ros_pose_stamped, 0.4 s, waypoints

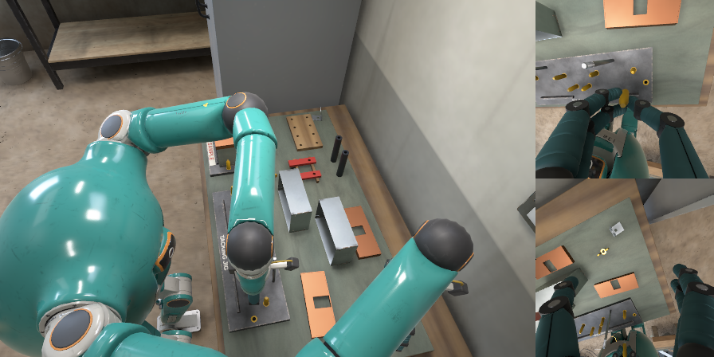R 613 -206 198, 0 0 -100, -27 -96 0, 126, tips 0 -75 146, 12 74 147, -12 74 147. L 360 -123 151, 2 14 -99, -7 -99 -14, 1, tips 0 10 145, 12 -12 148, -12 -4 145. Base. Camera 350 -397 854, 8 61 -79, 99 -11 1
right_pose: {position: {x: 0.6133, y: -0.2064, z: 0.1975}, orientation: {x: -0.990, y: 0.139, z: 0.001, w: 0.002}}
right_gripper: {position: 0.1261}
right_thumb: {thumb_x: 0.0000, thumb_y: -0.0749, thumb_z: 0.1456}
right_index: {index_x: 0.0115, index_y: 0.0736, index_z: 0.1467}
right_middle: {middle_x: -0.0115, middle_y: 0.0736, middle_z: 0.1467}
left_pose: {position: {x: 0.3599, y: -0.1231, z: 0.1508}, orientation: {x: -0.997, y: 0.034, z: -0.008, w: 0.072}}
left_gripper: {position: 0.0005}
left_thumb: {thumb_x: 0.0000, thumb_y: 0.0099, thumb_z: 0.1454}
left_index: {index_x: 0.0115, index_y: -0.0116, index_z: 0.1476}
left_middle: {middle_x: -0.0115, middle_y: -0.0040, middle_z: 0.1449}
base: {forward: 0.0000, left: 0.0000, turn_left: 0.000}

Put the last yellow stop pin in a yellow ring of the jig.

right_pose: {position: {x: 0.6134, y: -0.2063, z: 0.1975}, orientation: {x: -0.990, y: 0.139, z: 0.000, w: 0.002}}
left_pose: {position: {x: 0.3462, y: -0.1626, z: 0.0808}, orientation: {x: -0.994, y: 0.088, z: -0.011, w: 0.070}}
left_gripper: {position: 0.0000}
left_thumb: {thumb_x: 0.0000, thumb_y: 0.0017, thumb_z: 0.1424}
left_index: {index_x: 0.0115, index_y: -0.0007, index_z: 0.1426}
left_middle: {middle_x: -0.0115, middle_y: -0.0020, middle_z: 0.1439}
base: {forward: 0.0000, left: 0.0002, turn_left: 0.000}
